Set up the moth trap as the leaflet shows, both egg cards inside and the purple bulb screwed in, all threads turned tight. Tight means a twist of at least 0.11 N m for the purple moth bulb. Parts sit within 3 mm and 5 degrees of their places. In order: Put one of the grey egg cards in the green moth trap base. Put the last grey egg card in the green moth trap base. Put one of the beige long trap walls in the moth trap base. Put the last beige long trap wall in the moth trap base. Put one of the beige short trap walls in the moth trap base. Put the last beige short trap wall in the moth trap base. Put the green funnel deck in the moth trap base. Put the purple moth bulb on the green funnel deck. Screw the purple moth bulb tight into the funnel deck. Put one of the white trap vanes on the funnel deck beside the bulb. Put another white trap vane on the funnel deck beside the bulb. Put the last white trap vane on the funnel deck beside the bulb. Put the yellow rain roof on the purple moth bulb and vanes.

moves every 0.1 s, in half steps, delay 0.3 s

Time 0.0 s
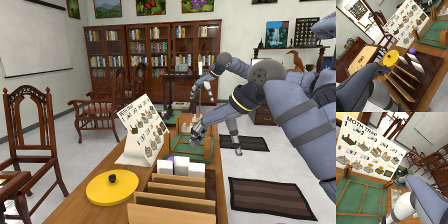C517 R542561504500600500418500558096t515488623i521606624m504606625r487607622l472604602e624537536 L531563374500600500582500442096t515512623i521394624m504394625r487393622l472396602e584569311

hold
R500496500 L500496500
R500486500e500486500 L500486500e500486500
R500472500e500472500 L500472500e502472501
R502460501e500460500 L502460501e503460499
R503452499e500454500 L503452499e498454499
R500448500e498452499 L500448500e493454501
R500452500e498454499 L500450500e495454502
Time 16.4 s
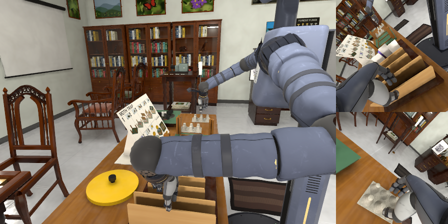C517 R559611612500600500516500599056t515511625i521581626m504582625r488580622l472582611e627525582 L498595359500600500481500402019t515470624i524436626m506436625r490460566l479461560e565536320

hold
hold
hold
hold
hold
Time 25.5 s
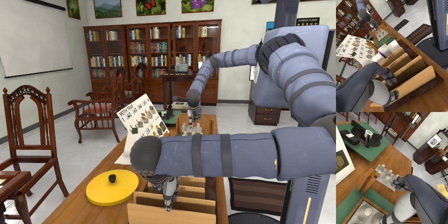C517 R533606535498600500523500597082t515498625i521595626m503595626r488596622l472595606e567518562 L498595359500600500481500402019t515470624i524436626m506436625r490460566l479461560e565536320

R509510592498498499500l500501499
R507520575
R505528553501498498500
R503520527
hold
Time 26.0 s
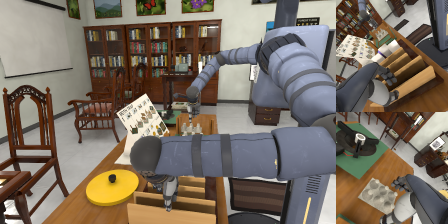C517 R535608560500600499520501598082t515498625i521595626m503595626r488596622l472594607e582514573 L498595359500600500481500402019t515470624i524436626m506436625r490460566l479461560e565536320

R500500500
hold
R500502500
R500512500
R500524500
R500538500e487518491
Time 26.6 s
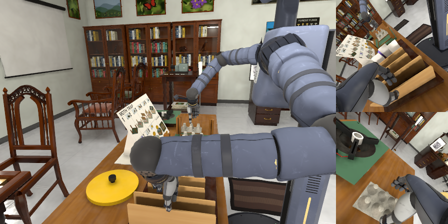C517 R535611565500600500519500598082t515498625i521595626m503595626r488596622l473593608e584515574 L498595359500600500481500402019t515470624i524436626m506436625r490460566l479461560e565536320

R500546500501500503500t500503500i500497500m501496500r500497500l500495501e483518489
R501538498t500504500r500496500l500494501e487518491
R500524500t500504500i500497500m500495500l499495501e494514494
R500512500t500504500i500497500m500495500r500496500l499500499e497510496
Rt500504500i500497500m500495500r500496500l499502499
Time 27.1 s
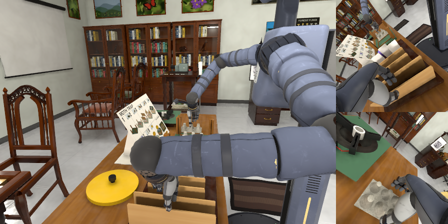C517 R535619565500600500519500598081t515499625i521594626m504594626r488595622l473591609e582519572 L498595359500600500481500402019t515470624i524436626m506436625r490460566l479461560e565536320

Rt500504500i500497500m500495500r500496500l499503498
Rt500504500i500497500m500495500r500496500l499503498
Rt500504500i500497500m500495500r500496500l499504498
Rt500504500i500497500m500495500r500496500l499508498
Rt500499500i500496500m500500499r500495500
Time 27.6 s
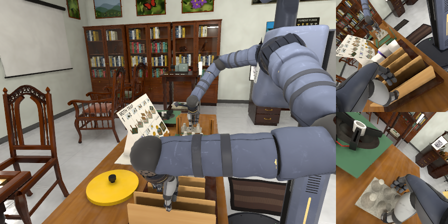C517 R535623565499600500520500598068t515505625i521589626m504586626r488589622l473582611e581521572 L498595359500600500481500402019t515470624i524436626m506436625r490460566l479461560e565536320

Rt500501500i500501500m500499500r500495500
Rt500506500i500499500m500499500
Rt501512500i500497500m500497500
Rt501512500i499495500
R500498500m500496499
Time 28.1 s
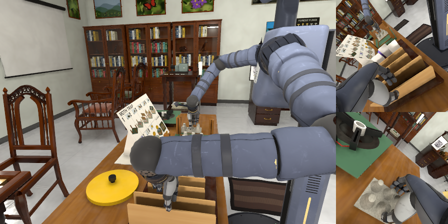C517 R535623565499600500520500598064t515506625i521586626m504583625r488582622l472590609e581521572 L498595359500600500481500402019t515470624i524436626m506436625r490460566l479461560e565536320

R500494500t500510499i499494500m500494499r500499500e509504505
R500490500i500493500e515510506
R500486500t500510499e517506507
R502476501e510490508
R500464500t500511499i499492499r500499500e509478509
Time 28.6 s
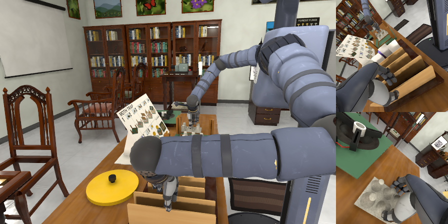C517 R535622565499600500520500598060t515510625i521587626m503582625r488580622l472590609e581521572 L498596359500600500481500402019t515470624i524436626m506436625r490460566l479461560e565536320

R501446498e514470512
R502432496
R507416492
R510402485500502500500
R511396481
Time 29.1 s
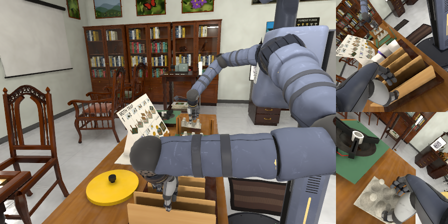C517 R535612565499600500519500598060t515509624i521586625m503581625r488579622l472590609e585518575 L498596359500600500481500402019t515470624i524436626m506436625r490460566l479461560e565536320

R510396478499502497500
R508408470499504497500e501452498
R505428455e486458492
R497460427500504500500e458478481
R489486405
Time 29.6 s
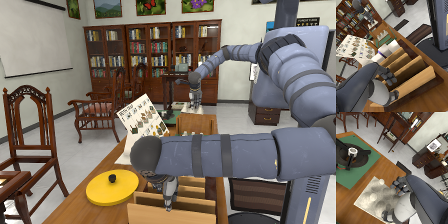C517 R538585560499600500521500598060t515509624i521586625m503581625r488579622l472590609e592506578 L498595359500600500481500402019t515470624i524436626m506436625r490460566l479461560e565537320

R483500395499502497500e415494455
R480506395498502499500e408478440
R482518405500504500500e412488436
R483530415
R483544424
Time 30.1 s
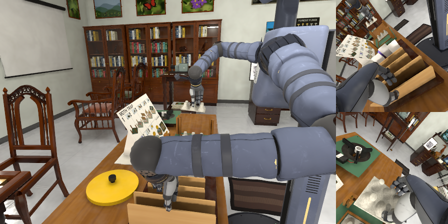C517 R536577538500600500524500597060t515509624i521586625m503581625r488579622l472590609e579500571 L498595359500600500481500402019t515470624i524436626m506436625r490460566l479461560e565536320

R483554431
R484558434
R482556433497502501500
R483556431
R485558432t499512499i499493500m501495499
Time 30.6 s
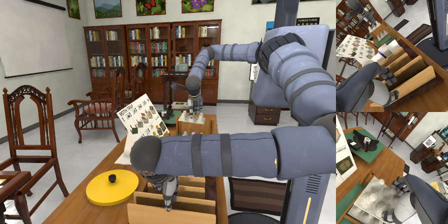C517 R531588516500600500525500597060t515509624i521586625m503581625r488579622l472590609e559505555 L498595359500600500481500402019t515470624i524436626m506436625r490460566l479461560e565536320

R484558434500500500500
R483554436
R485546444500502500500
R490538456
R494528469
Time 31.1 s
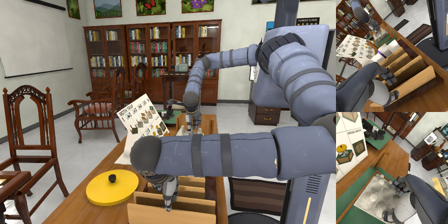C517 R527604497500600500527500596060t514509624i521586625m503581625r488579622l472590609e548518537 L498595359500600500481500402019t515470624i524436626m506436625r490460566l479461560e565536320

R496516482
R498506492
hold
hold
Rt501512499m501495499
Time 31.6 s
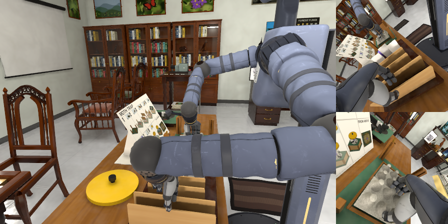C517 R524612488500600500528500596060t514509624i521586625m503581625r488579622l472590609e545526526 L498596359500600500481500402019t515470624i524436626m506436625r490460566l479461560e565536320

R499500502
R499502502499500497500
R500506504499502493500
R500508504499504490500
R501510503499504490500
R499510502
R499510502
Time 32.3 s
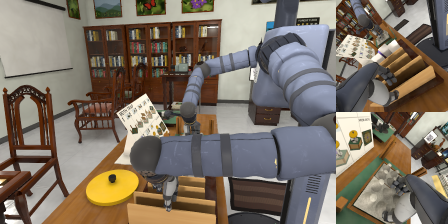C517 R524613488503600500528500596060t514509624i521586625m504581625r488579622l472590609e545527525 L498595359500600500481500402019t515470624i524436626m506436625r490460566l479461560e565536320

R501512503
R502512501
R500510500
R500506500
R500504500
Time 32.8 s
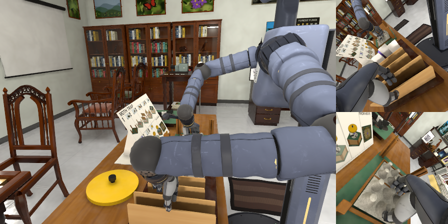C517 R524616489507600499530499595060t514509624i521586625m504581625r488579622l472590609e546529524 L498595359500600500481500402019t515470624i524436626m506436625r490460566l479461560e565536320

Rt502512500
hold
hold
R500500500t501506500i499497500m501497500 L500510504
Rt500500499i500499500m499500500 L501522507
Rt500498500i500501500m500502500r500502500l500501499 L501534507
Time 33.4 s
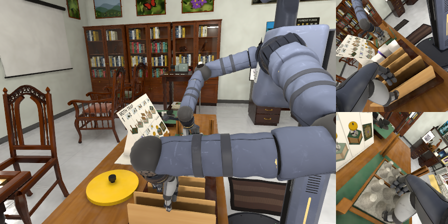C517 R524617488507600499530499596060t515509624i521586625m504581625r488579622l472590609e546530524 L498595359500600500481500402019t515470624i524436626m506436625r490460566l479461560e565536320

Rt500497500i500503500m500503500r500503500l500503499 L501540503t500496500i500505500m500504500
Rt500497500i500504500m500504500r500505500l500505498 L500534500t500495500i500506500m500505500
R500496500t500493500i500508500m500509500r500512500l500507497 L500524500i500506500m500505500
R502488501i500504500m500509500r500512500 L500512500t500496500i500506500m500505500
R502478501l499503499 Lt500496500i500506500m500505500
